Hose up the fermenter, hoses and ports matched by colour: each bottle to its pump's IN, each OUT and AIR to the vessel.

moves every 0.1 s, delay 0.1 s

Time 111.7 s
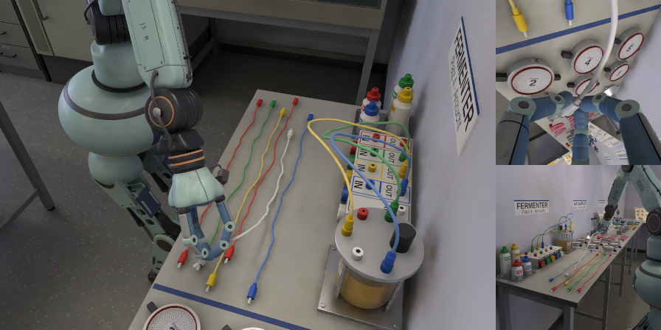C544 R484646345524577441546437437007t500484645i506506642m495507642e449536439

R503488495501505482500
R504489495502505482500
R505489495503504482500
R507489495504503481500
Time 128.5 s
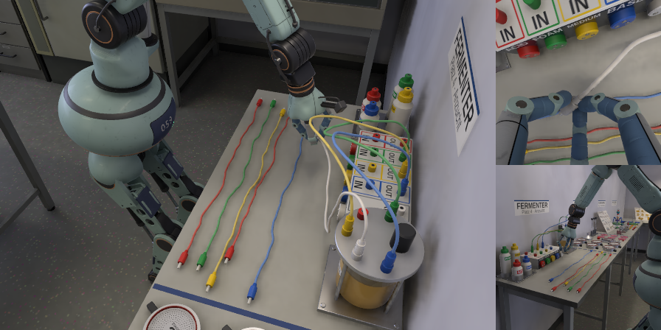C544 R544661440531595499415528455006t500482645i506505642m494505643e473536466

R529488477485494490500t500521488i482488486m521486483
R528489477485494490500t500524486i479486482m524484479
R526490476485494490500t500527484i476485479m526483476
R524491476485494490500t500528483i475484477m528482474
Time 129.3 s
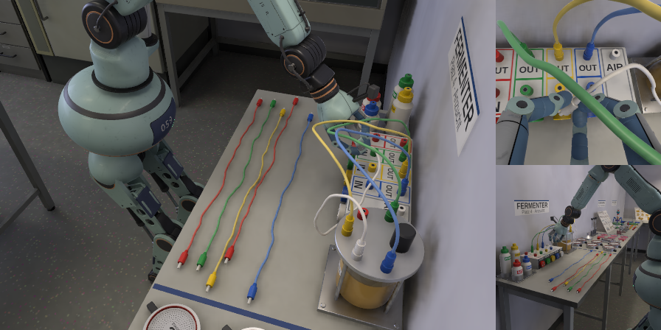C544 R566651418558575469433522429006t500483645i505505641m494506643e477540464

R509495476484494492500
R505496477483494492500t500523487i480486484m523484481
R501498479484494492500t500519490i484488488m519486485
R497500479484493493500
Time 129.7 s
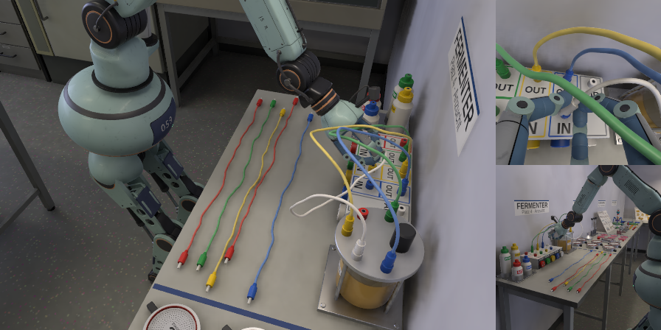C544 R570649408569558458442511419006t500483645i505505642m494506643e479544461

R494501480484493493500m520486484
R492504482485493492500t500520489
R495507483485493492500
R507511482487493492500t500522488i482488485m521485482
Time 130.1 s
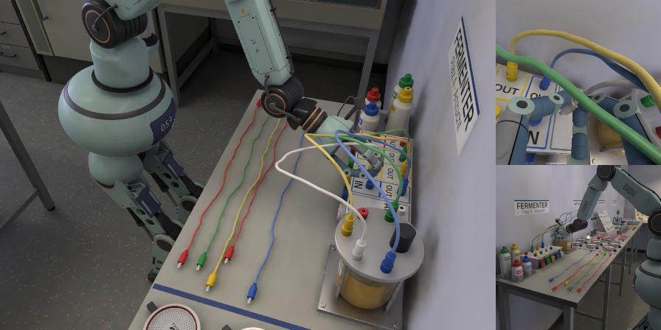C544 R568649399579540454451497413006t500482645i505505642m494506643e481549454

R519514482490494492500t500520489i483489487m520486484
R526513483494496495500t500522488i482488485m521485482
R527511485t500525486i479486482m524484479
R523507488t500527484i476484479m527482475
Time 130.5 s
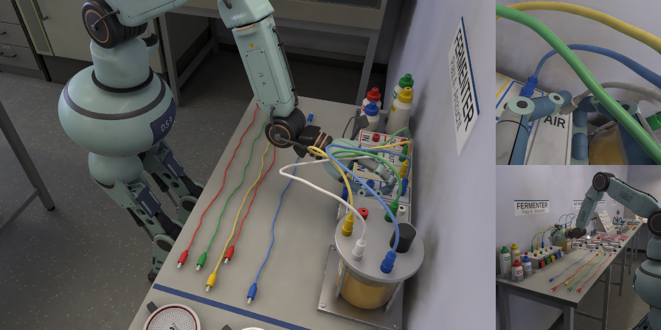C544 R576654391586527456457490410006t500483645i505505642m494506643e486562447

R516505492t500528482i475484477m528481473
R509503496t500526484i477485480m526482476
Rt500521489i483488487m520486484
R500500500t500520489
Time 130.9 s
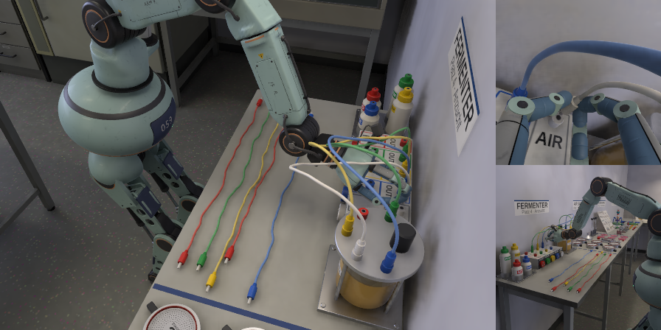C544 R582656388586527456457490410006t500483645i505505642m494506643e488568445

hold
hold
hold
hold
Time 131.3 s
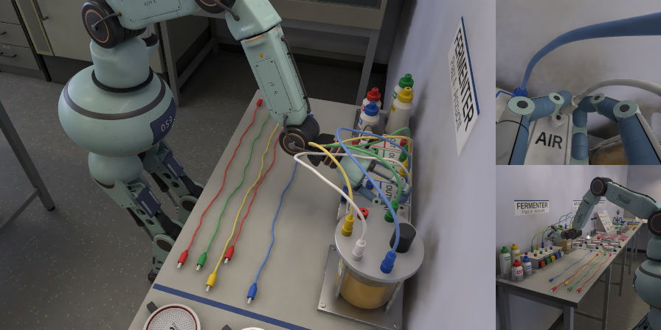C544 R582656388586527456457490410006t500483645i505505642m494506644e488568445

R500502499500500501500
R500504498499499503500
R500507498
R500510499500500501500
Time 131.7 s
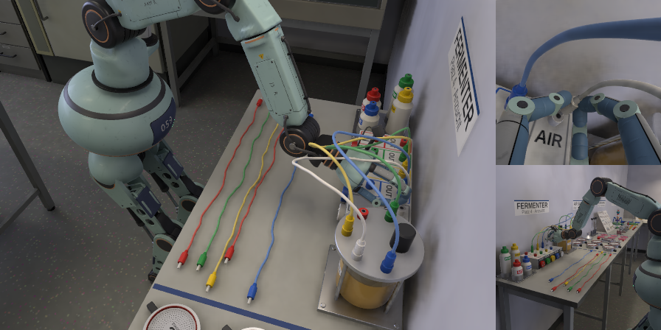C544 R582657388585529456458488410006t500483645i505505642m494506644e488569445

R500511499501500500500
R500510499502500500500
R499508500t500522488i481487485m522485482
R500507500t500525486i478486482m524484479
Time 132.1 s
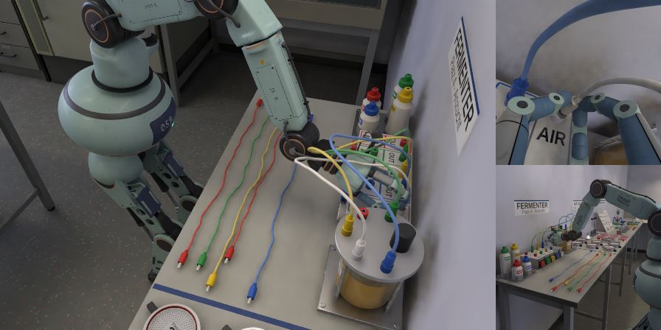C544 R582660388585529457458489410006t500483645i506505642m495506643e489571444

Rt500527483i475484478m527482475
Rt500529482i474483476m528481473
hold
hold
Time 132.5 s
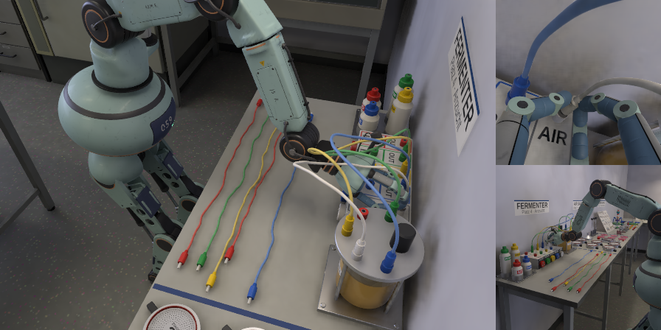C544 R582661388585529457458490410005t500483645i506505642m495506643e489572444

R500507499t500532479i471482472m531480468
R500510499501500501500t500532478i470481470m531479467
R499512499502500501500
R499514499503500501500m531479467
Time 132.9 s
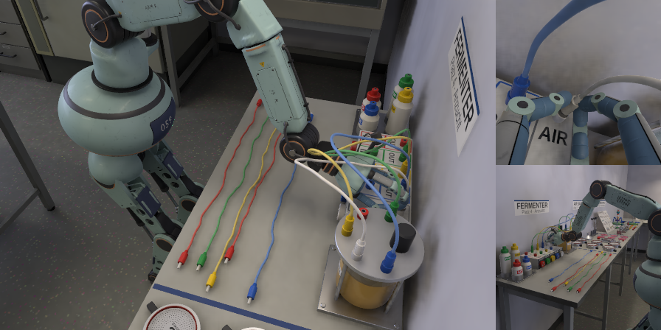C544 R583661388586529457458490410005t500483645i506505642m496505643e489572444

R499517499
R499518499
R499518499501500502500
hold
